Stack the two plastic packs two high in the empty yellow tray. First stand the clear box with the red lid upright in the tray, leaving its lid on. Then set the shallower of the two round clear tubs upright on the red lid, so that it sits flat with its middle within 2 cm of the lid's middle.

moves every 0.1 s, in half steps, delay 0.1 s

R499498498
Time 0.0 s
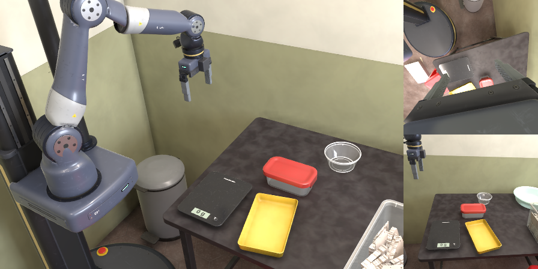C535 R473689574500600500557500582110e411594530

R508504493
R521514487
R541526477
R560538464
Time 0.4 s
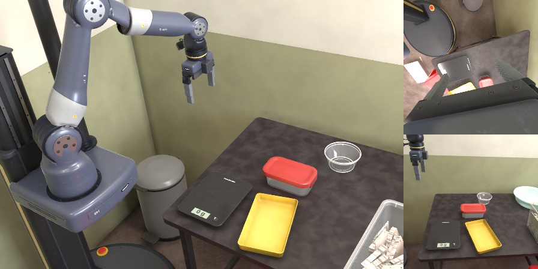C535 R477691572500600500557500582110e413595530

R572546457
R576548455
R579548457
R577548457
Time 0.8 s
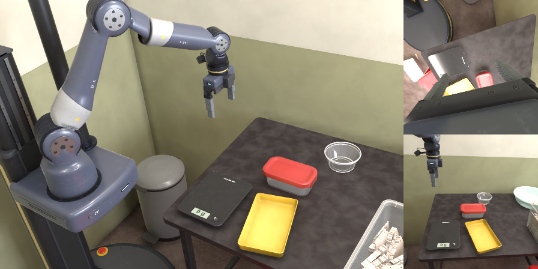C535 R493702563500600500557500582110e425602531

R578550455
R578550455
R579550457
R577550457
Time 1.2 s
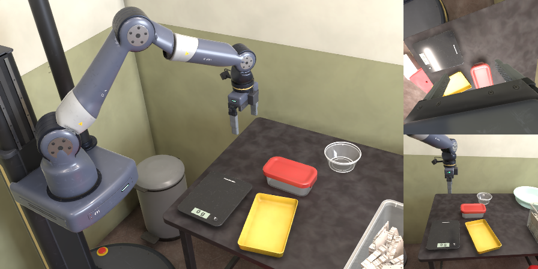C535 R511713554500600500557500582110e439613529

R576548455
R576548455
R577552457
R572556461
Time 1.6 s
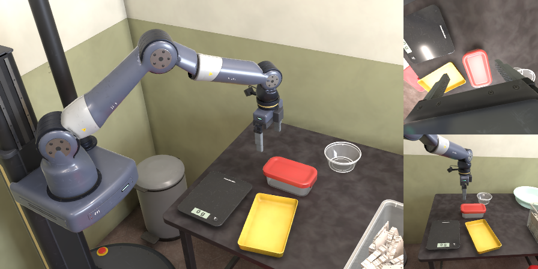C535 R529724544499600500557500582110e453628526

R561558466
R543556476
R523544487
R508528493
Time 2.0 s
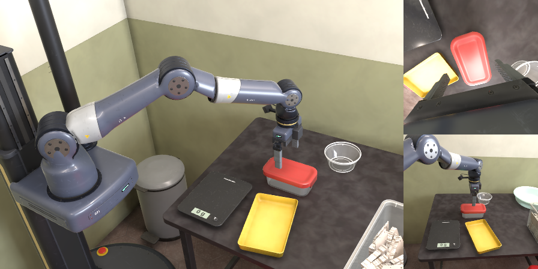C535 R541738538500600500557500582110e463650523

R501512497
hold
hold
hold
hold
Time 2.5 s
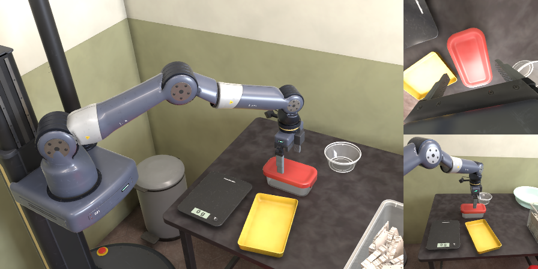C535 R542740537500600500557500582110e464651523

hold
R496496499
R496494499
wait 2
R496502501
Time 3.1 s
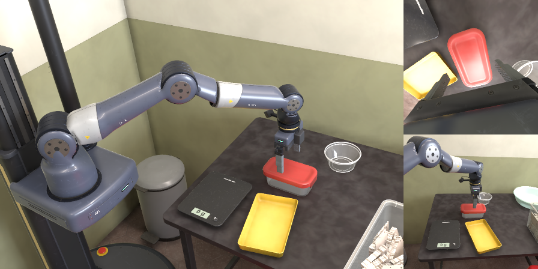C535 R541740537500600500557500582110e463651523

R497514503
R499530503
R499544503
R499552503
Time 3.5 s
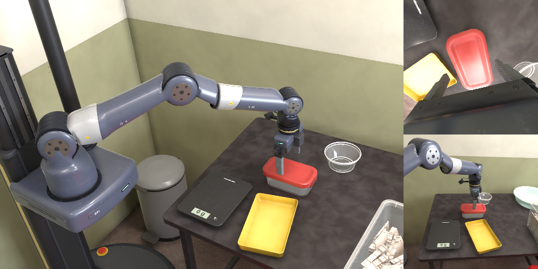C535 R541745538500600500557500582110e464655523

R498552501
R497544499
R497528499
R497516499
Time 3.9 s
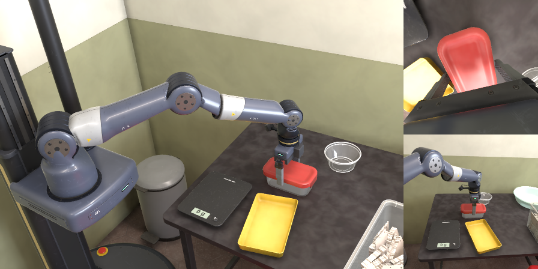C535 R541754538500600500557500582110e466661523

hold
hold
R498498501500500500480
R498498501
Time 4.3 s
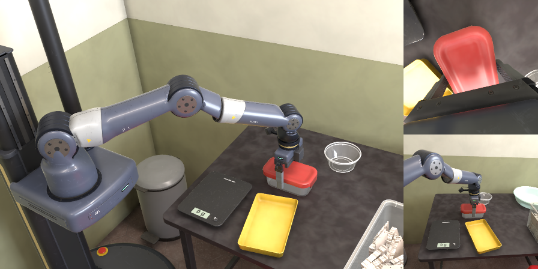C535 R541757538500600500557500582110e466662523

hold
hold
hold
hold
R497480499500504500500
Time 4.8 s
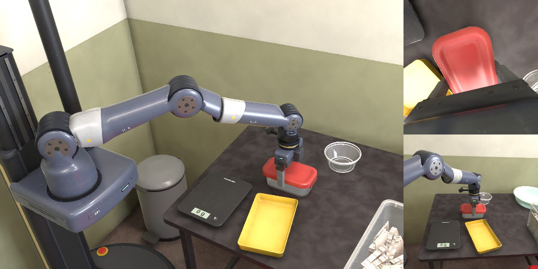C535 R541757538500600500557500582097e466663523

R497464497500510500500
R493452490500522500500
R488452481500532500500
R484456467500536500500
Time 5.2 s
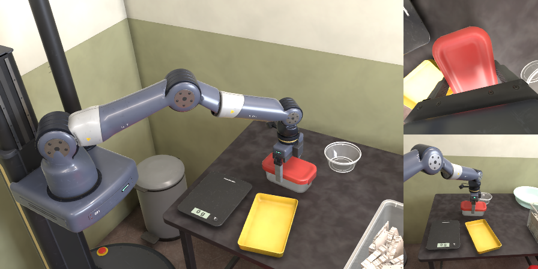C535 R540749537500600500567500575097e465657523

R479468458500536500500
R475476453500538500500
R474484450500538500500
R474492450500536500500
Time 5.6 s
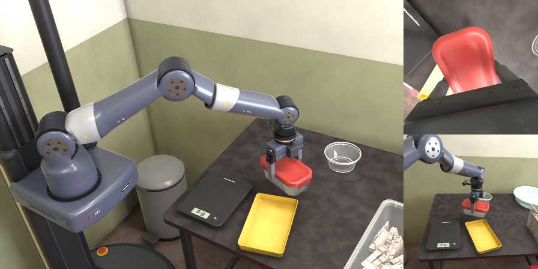C535 R535743526500600500587500550097e462643517

R473494448500538500500
R472496450500538500500
R471496448498536501500
R473496448498536501500
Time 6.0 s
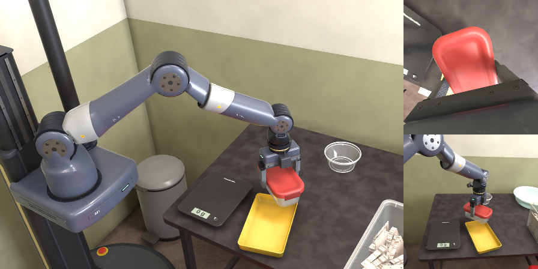C535 R530743516500600500597500526097e460638512

R474496450500536500500
R471498448500538500500
R473498448500538500500
R473502448500536500500
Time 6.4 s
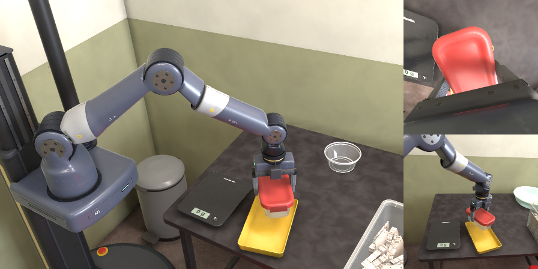C535 R525743504500600500600500498097e458633506

R474506451500536500500
R477510459500532500500
R481514466498528501500
R490512480498518501500
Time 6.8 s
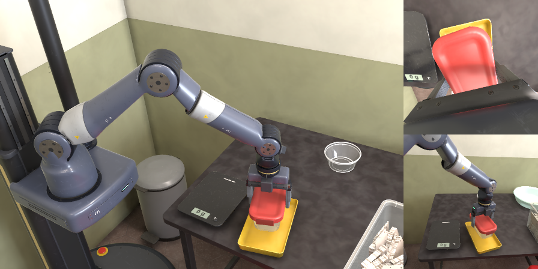C535 R520745494500600500596500472097e457631500

R494510494500510500500
hold
R497498499
hold
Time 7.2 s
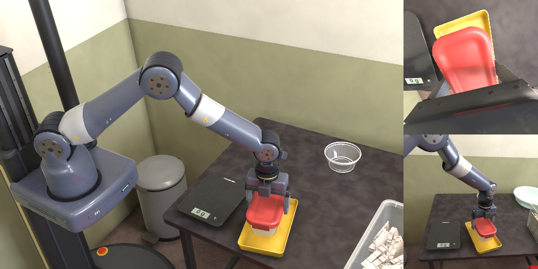C535 R519747493500600500594500465097e457632499

hold
R497510499
R497524499
R499532496
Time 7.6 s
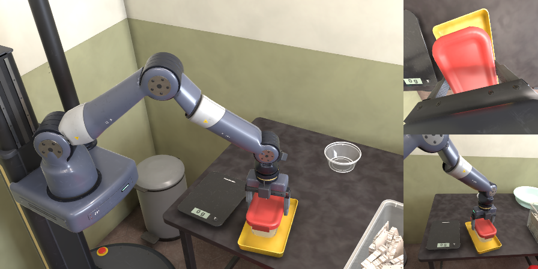C535 R519750493500600500594500465097e458634498

R499532496
R497522497
R497514499499502498513
R497506499
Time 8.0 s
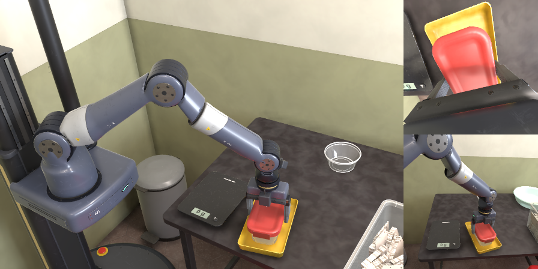C535 R519755492500600500594500465098e460637498

R498502501500500500500
hold
hold
hold
R497478499
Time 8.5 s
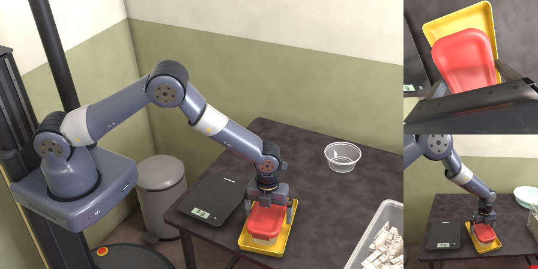C535 R519756492500600500594500465110e460638498

R497456499
R501432502501496496500
R510420512499494490497
R530432537498488482500
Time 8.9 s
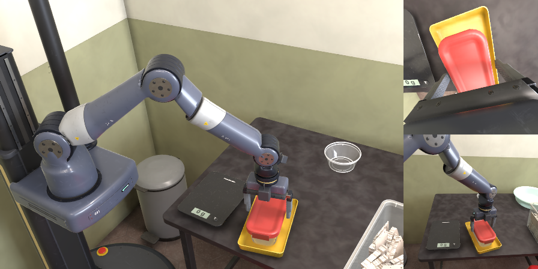C535 R520748492501600500594499466110e457632498

R553458563499482475488
R564486577498480473500
R567502580499480471487
R567508582499480471500
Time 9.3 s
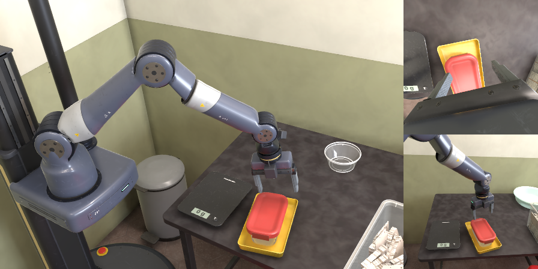C535 R530738504518598500596482477096e454627505

R565508580499480471487
R567508582499478471500
R568508584499478469487
R565508582499480471500
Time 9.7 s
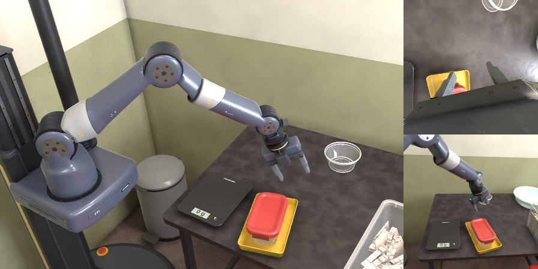C535 R545740523538592503592462493074e458633514

R566508584499480471487
R567508582499480469500
R565508580499480469490
R556506571499482475500
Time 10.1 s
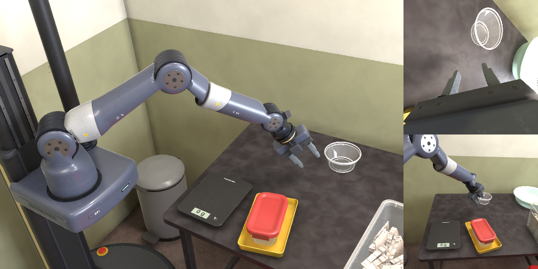C535 R561742541557582510582443507053e461643523

R546504559500484479500
R528500535500490485500
R515500521499494490500
R507498508
